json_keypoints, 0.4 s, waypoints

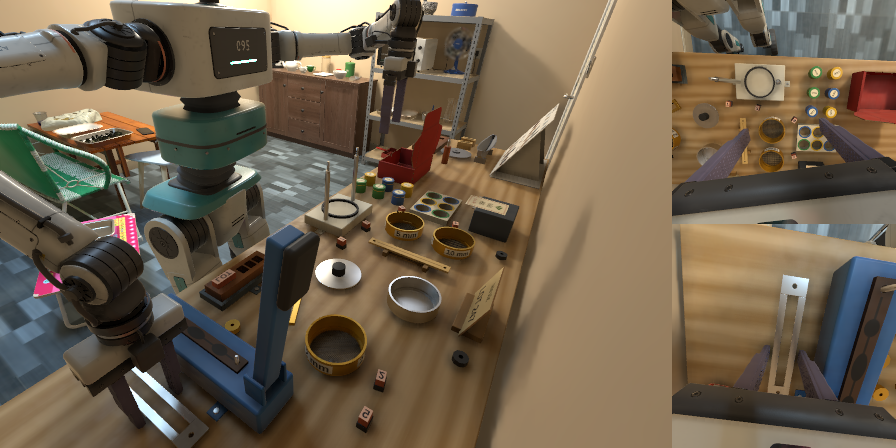R 316 -524 12, 0 0 -100, 19 98 0, 52. L 458 224 294, 0 0 -100, 0 100 0, 128. Base. Camera 658 -700 524, -30 80 -52, 92 38 5
{"right": {"points": [315.6, -524.0, 132.0, 309.2, -559.3, 12.1, 322.5, -488.9, 12.0]}, "left": {"points": [457.7, 224.4, 413.6, 457.7, 298.3, 293.5, 457.7, 150.3, 293.6]}, "base": [0.0, 0.0, 0.000]}

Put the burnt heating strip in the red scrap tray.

{"right": {"points": [312.0, -515.8, 207.1, 305.4, -551.2, 87.2, 318.7, -480.9, 87.1]}}
